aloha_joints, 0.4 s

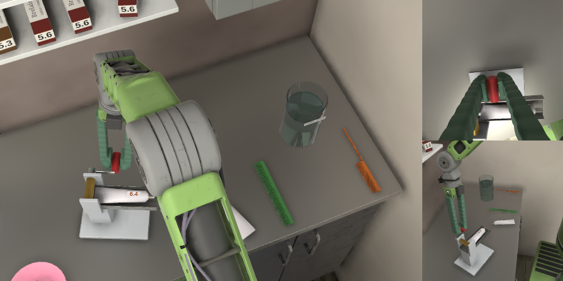R joints 76 48 83 11 51 18, 267 -614 157, 13 6 -99, -97 20 -12, 17. Torso joints 141. Camera 174 50 1388, -10 -48 -87, -98 18 1
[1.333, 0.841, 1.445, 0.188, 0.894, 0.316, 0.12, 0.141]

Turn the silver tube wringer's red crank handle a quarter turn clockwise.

[1.326, 0.841, 1.440, 0.173, 0.898, 0.334, 0.21, 0.141]
